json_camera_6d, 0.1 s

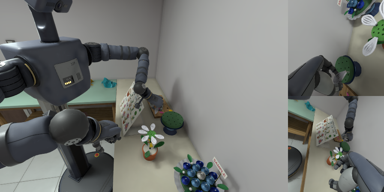R -137 174 460, -5 84 54, 38 -48 79, 17, tips 15 24 124, 16 69 125, 6 43 74, -10 40 66, -21 39 60. L 89 90 875, 11 51 85, -94 -23 25, 12, tips 15 -27 125, 16 -64 126, 7 -43 71, -10 -40 63, -21 -39 57. Base. Camera 802, 5 -84 -53
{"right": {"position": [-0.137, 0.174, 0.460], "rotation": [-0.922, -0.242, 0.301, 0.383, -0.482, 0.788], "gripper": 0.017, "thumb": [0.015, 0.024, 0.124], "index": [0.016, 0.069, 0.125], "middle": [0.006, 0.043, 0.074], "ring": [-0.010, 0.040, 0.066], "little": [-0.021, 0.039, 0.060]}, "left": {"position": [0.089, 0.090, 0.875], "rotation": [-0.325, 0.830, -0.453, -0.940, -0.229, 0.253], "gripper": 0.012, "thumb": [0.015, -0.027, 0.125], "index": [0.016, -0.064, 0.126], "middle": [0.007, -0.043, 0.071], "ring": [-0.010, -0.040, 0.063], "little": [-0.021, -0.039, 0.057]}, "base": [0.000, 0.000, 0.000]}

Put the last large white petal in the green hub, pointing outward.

{"right": {"position": [-0.137, 0.174, 0.460], "rotation": [-0.922, -0.242, 0.301, 0.384, -0.482, 0.788], "gripper": 0.017, "thumb": [0.015, 0.024, 0.124], "index": [0.015, 0.069, 0.125], "middle": [0.006, 0.044, 0.074], "ring": [-0.010, 0.040, 0.066], "little": [-0.021, 0.039, 0.060]}, "left": {"position": [0.084, 0.108, 0.829], "rotation": [-0.511, 0.757, -0.407, -0.838, -0.333, 0.431], "gripper": 0.000, "thumb": [0.016, -0.030, 0.124], "index": [0.016, -0.061, 0.125], "middle": [0.006, -0.043, 0.071], "ring": [-0.010, -0.041, 0.063], "little": [-0.021, -0.039, 0.056]}, "base": [0.000, 0.000, 0.000]}
